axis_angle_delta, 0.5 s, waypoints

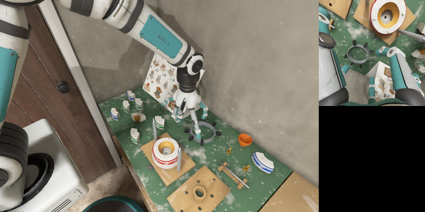R 585 -109 181, 3 1 -100, 48 88 3, 158, tips 0 -118 128, 27 -9 147, 69 95 129, -44 61 147, -71 -23 147. Base. Camera 207 -376 645, 50 56 -66, 71 -70 -6

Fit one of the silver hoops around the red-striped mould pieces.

position: 7.9 -2.6 -7.1; rotation: 0.00 0.03 -1.00 46.0; index: 0.0 0.0 0.0; middle: 0.0 -0.1 0.0; ring: 0.0 0.0 0.0; little: 0.0 0.0 0.0
base: 0.0 0.0 0.0
